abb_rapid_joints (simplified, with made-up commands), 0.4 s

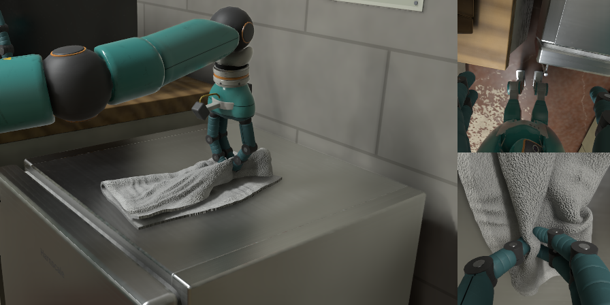R joints 116 65 -72 45 -87 92 96, 688 -394 890, 11 4 -99, -1 100 4, 0, tips 0 -10 147, 12 6 148, -12 7 147. L joints 151 42 -79 86 -58 100 -10, 438 -27 1057, 0 0 -100, 0 -100 0, 126, tips 0 75 145, 12 -74 147, -12 -74 147. Torso joints 337. Camera -43 -1039 1256, 70 63 -34, 68 -74 3
T_ROB_R: MoveAbsJ [116.2,64.6,-71.7,44.7,-86.6,91.7,96.5], v10, fine, tool0;
T_ROB_R: g_MoveTo 0.0;
T_ROB_R: Set_thumb [0.0,-9.7,146.6];
T_ROB_R: Set_index [11.5,6.1,147.6];
T_ROB_R: Set_middle [-11.5,6.9,147.2];
T_ROB_L: MoveAbsJ [151.1,41.8,-79.0,85.8,-57.5,99.6,-9.9], v10, fine, tool0;
T_ROB_L: g_MoveTo 126.1;
T_ROB_L: Set_thumb [0.0,75.1,145.4];
T_ROB_L: Set_index [11.5,-74.0,146.6];
T_ROB_L: Set_middle [-11.5,-74.0,146.6];
Set_torso [336.8];

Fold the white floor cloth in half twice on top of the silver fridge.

T_ROB_R: MoveAbsJ [116.6,64.3,-71.7,43.9,-86.7,92.0,96.0], v10, fine, tool0;
T_ROB_R: Set_thumb [0.0,23.1,125.3];
T_ROB_R: Set_index [11.5,-19.3,132.3];
T_ROB_R: Set_middle [-11.5,-18.8,132.8];
